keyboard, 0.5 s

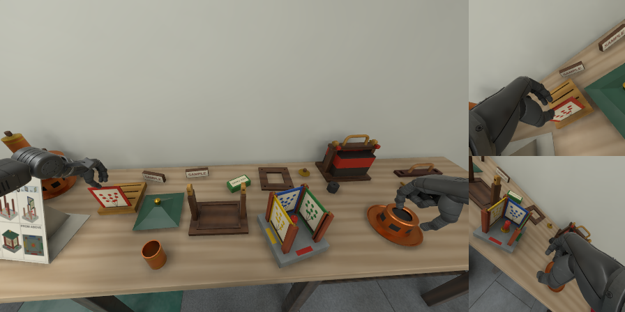R 411 356 244, 1 100 -1, -23 1 97, 25, tips 15 19 124, 15 75 125, 6 43 74, -10 40 66, -21 39 59. L -498 479 467, -1 100 5, 9 5 -99, 15, tips 15 -32 124, 23 -62 125, 7 -62 125, -10 -40 66, -22 -40 59. Base. Camera 660, 0 61 80, 100 0 0

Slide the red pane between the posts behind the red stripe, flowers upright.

L> f24
